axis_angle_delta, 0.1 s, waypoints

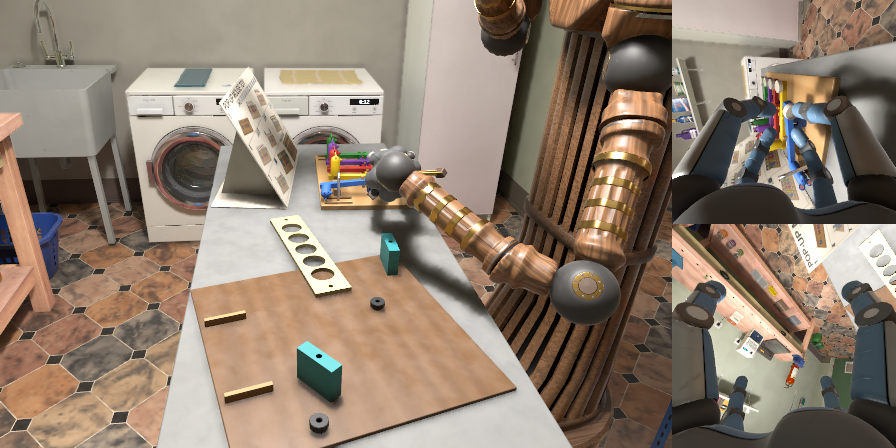R 773 -204 615, 57 3 -82, -1 100 3, 195, tips 0 -110 179, 109 0 179, 0 109 179, -109 0 179. L 434 -99 99, -31 -86 -40, -63 50 -60, 40, tips 0 30 179, 29 0 179, 0 -29 179, -29 0 179. Base. Camera 897 1077 611, -23 -85 -46, -97 25 3

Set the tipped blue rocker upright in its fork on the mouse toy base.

right position: 0.0 -0.1 0.0; rotation: -0.40 0.92 -0.01 0.7; middle: 0.0 0.0 0.0; ring: 0.0 0.0 0.0
left position: 0.0 0.0 -0.9; rotation: -0.97 0.24 -0.07 3.9; gripper: 3.9; index: -0.1 0.0 0.0; middle: 0.0 0.0 0.0; ring: 0.0 0.0 0.0
base: 0.0 0.0 0.0
